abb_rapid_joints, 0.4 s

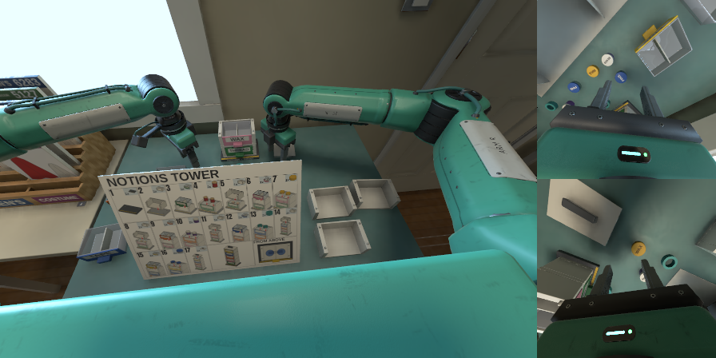R joints 84 28 -92 96 -98 86 124, 593 -86 85, 2 -1 -100, -82 -57 -1, 54. L joints 90 44 -94 108 89 -86 14, 556 191 130, -1 0 -100, 76 64 -1, 54. Torso joints 556. Base. Head -6 54. Camera 129 -7 587, 58 -6 -81, -11 -99 0
T_ROB_R: MoveAbsJ [83.8,28.0,-92.1,96.3,-97.9,85.7,124.3], vmax, fine, tool0;
T_ROB_R: g_MoveTo 53.9;
T_ROB_L: MoveAbsJ [90.0,44.1,-93.8,107.7,89.0,-86.2,13.8], vmax, fine, tool0;
T_ROB_L: g_MoveTo 53.6;
Set_torso [555.9];
Set_base [0.0,0.0,0.0];
Set_head [-6.0,54.1];

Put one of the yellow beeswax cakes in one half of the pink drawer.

T_ROB_R: MoveAbsJ [80.0,32.1,-92.7,99.4,-99.9,82.7,133.5], vmax, fine, tool0;
